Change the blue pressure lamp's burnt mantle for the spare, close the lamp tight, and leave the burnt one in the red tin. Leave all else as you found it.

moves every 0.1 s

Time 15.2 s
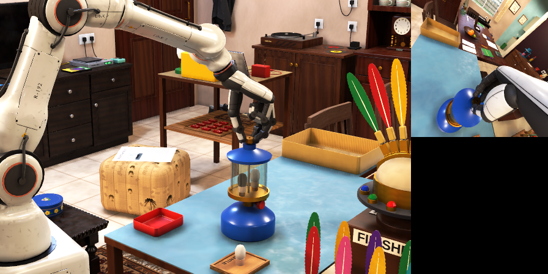C517 R528623649499600499593501536016t522547677i534585678m508582677r486560580l469559572e421532572

R500499498501475500500
R500499499501477500500
R500499499501477500500
R500499499502477500500
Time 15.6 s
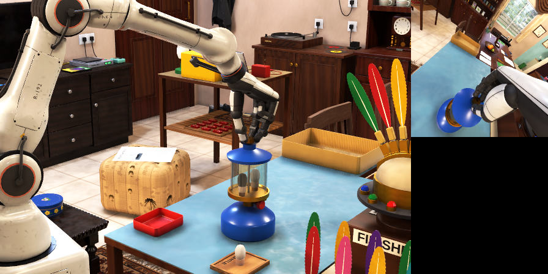C517 R528622649500600499575501566016t522547677i534585678m508582677r486560580l469559572e423532569

R500499499502477500500
R500499499501477501500
R500499499501474501500
R499499499501472501500i498488496r500501499
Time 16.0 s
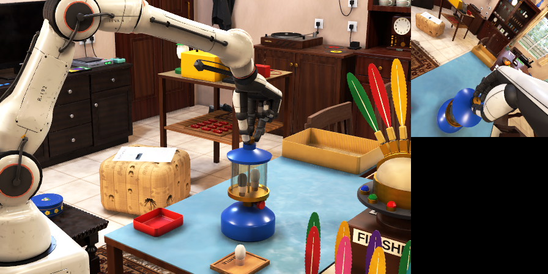C517 R528622649500600500545500589016t522547677i534585678m508582677r486560580l469559572e429534569

R499499499501469501500
R499500499501465501500
R499500499501463501500
R499500499500462501500
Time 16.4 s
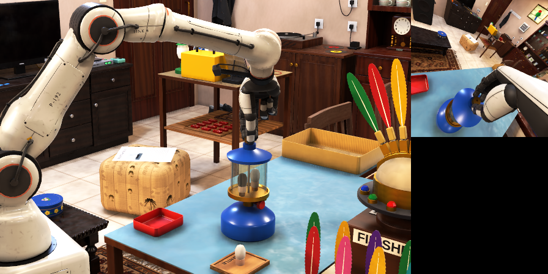C517 R529622649501600500501500600016t522547677i534585678m508583678r486561579l469559572e441541572

R499500499500466502500
R499500499500477502500
R498500499500487502500
R498500499500494501500
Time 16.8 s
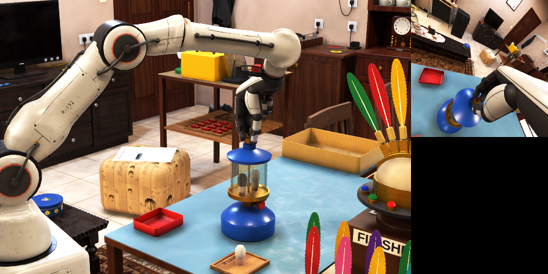C517 R529622649501600500463500593016t521547677i534585678m508583678r486561579l469559572e451551576

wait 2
Rt501513496i498492497m500494497
Rt500502500i500499500m500499500
R499500499499501501500t500499500i500501500m500501500
R499500499499502501500t500499500i500501500m500501500
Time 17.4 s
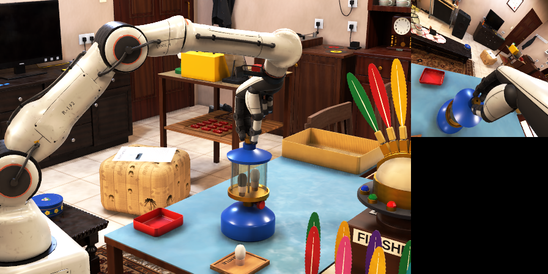C517 R529622649500600500463500593018t521546677i534586679m508584678r486561579l469559572e452552577

R498500499500506500500t500499500i500502500m500502500
R498500499500512500500t500498500i500502500m500502500
R499499499500523500500t501494500i500507500m500508500r500498503l501498503
R500499499500533499500t501495500i499505500m501508500r500499505l500498505
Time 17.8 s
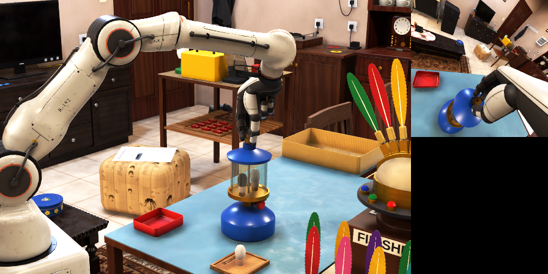C517 R528623649499600499483500598026t521542677i534590679m508588678r486560580l469559573e447547574

R499497499500537499500t500498500m501505500r500496507l501497505
R498497500500537498500r500498508l501498506
R499498500501535498500m500499500r500499506l500500505
R499498499501530498500r500501505l500500504
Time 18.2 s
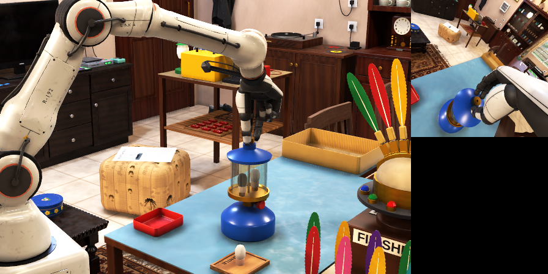C517 R528623649498600500537501593032t521540677i533593679m509593678r486557590l469556581e433536570

R499499499500528498500r500500503
R499498500499526498500r500500503l501500502
R499498500500524499500l501500502
R499498500500523499500r500500501
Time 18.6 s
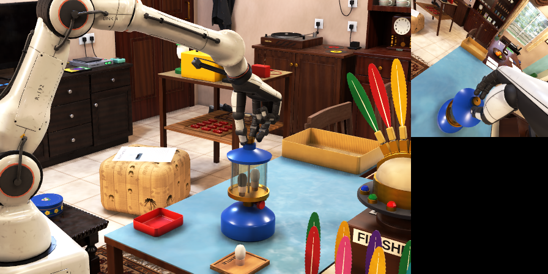C517 R528623649499600500570501571031t521540677i533593679m509593678r486557594l470556584e425532569

R499498500499523499500
R498498500499523499500
R499499500500523499500
R499498500499524499500
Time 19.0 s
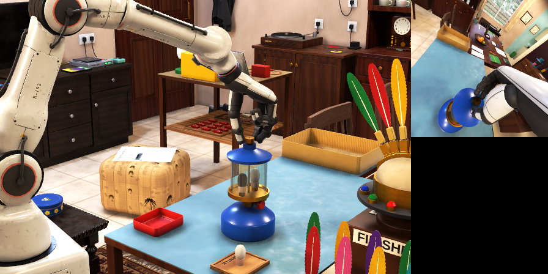C517 R528623649499600501591501542031t521540677i533593679m509593678r486557594l470556584e421531570

R499498500499526499500
R500498500499528498500
R499498499499533499500
R499499500499540500500
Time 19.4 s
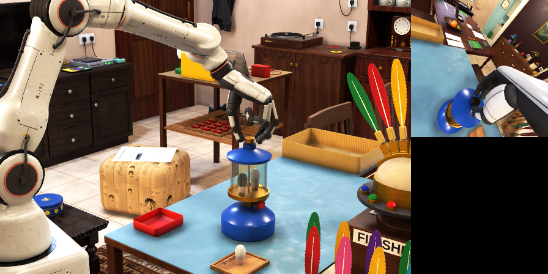C517 R528623648499600501600501499031t521540677i533593679m509593678r486557594l470556584e422533575

R500499500499544499500
R499500500498543499500
R499499500498542500500
R499500500499539501500
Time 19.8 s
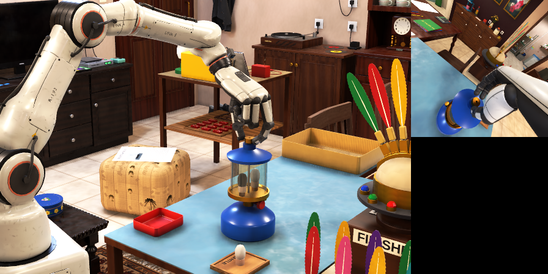C517 R528622649501600501579500438031t521540677i533593679m509592678r486557594l470556584e430542589

R499500499499536501500
R499501499499527501500
R499501500499517500500
R499500499499508500500
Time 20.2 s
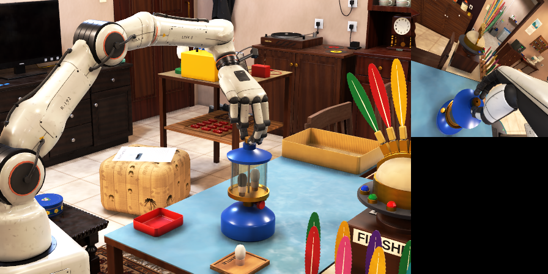C517 R528623649501600500547500412031t521540677i533593679m509592678r486557594l470556584e438554599

R499499499500503501500
hold
hold
R500500499500499500500t500503500i500497500m500498500
